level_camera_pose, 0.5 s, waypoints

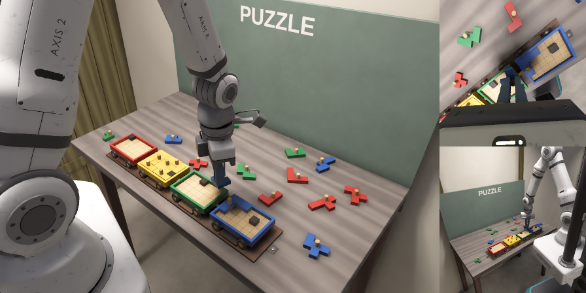R -18 495 569, 0 100 1, 23 1 -97, 8. Base. Camera 589, -2 58 81, 100 3 0
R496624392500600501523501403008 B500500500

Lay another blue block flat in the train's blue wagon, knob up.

R504624369500600500554500416000
